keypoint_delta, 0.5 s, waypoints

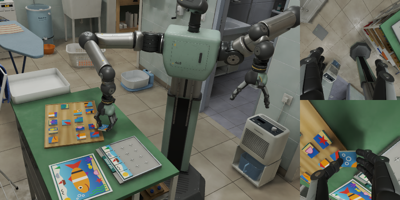R -178 926 1266, -8 100 0, 97 8 -25, 33, tips 0 -27 145, 23 24 146, 0 24 146, -23 24 146. L 492 621 1106, 0 100 0, -98 0 20, 126, tips 0 76 145, 23 -74 147, 0 -74 147, -23 -74 147. Base. Camera 1003, 4 51 86, 100 -7 0

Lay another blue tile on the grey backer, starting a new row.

R564501393547504450499498529t500513495i500494498m500493498r500493498 L500500501499499499499500499 B500500500
